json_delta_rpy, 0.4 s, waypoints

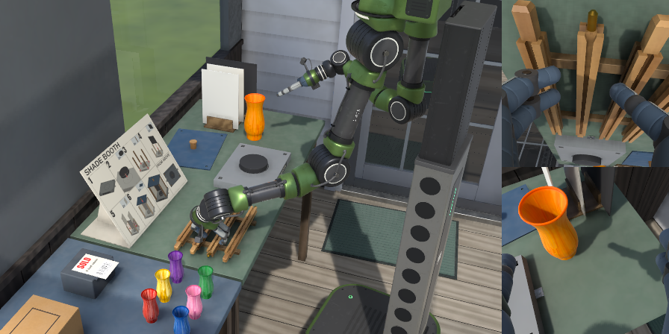R 567 -310 1070, 78 -13 -61, -16 -99 0, 126, tips 0 -75 146, 12 74 147, -12 74 147. L 454 458 887, 2 -41 -91, 99 16 -5, 45, tips 0 31 145, 12 -31 147, -12 -31 147. Base. Camera -376 1708 2123, 41 -73 -54, -87 -49 1

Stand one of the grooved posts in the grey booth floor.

{"right": {"position": {"x": -0.1, "y": -0.5, "z": 0.0}, "rotation": {"roll": 0.1, "pitch": -0.1, "yaw": -0.1}, "thumb": {"thumb_x": 0.0, "thumb_y": -0.2, "thumb_z": -0.2}, "index": {"index_x": 0.0, "index_y": -0.6, "index_z": 0.1}, "middle": {"middle_x": 0.0, "middle_y": 0.6, "middle_z": -0.1}}, "left": {"position": {"x": 0.0, "y": 0.0, "z": -20.3}, "rotation": {"roll": 0.2, "pitch": -0.1, "yaw": 0.0}, "grip": 0.29, "thumb": {"thumb_x": 0.0, "thumb_y": -4.0, "thumb_z": 0.0}, "index": {"index_x": 0.0, "index_y": 5.0, "index_z": 0.0}, "middle": {"middle_x": 0.0, "middle_y": 5.0, "middle_z": 0.0}}, "base": {"forward": 0.1, "left": 0.1, "turn_left": 0.0}}
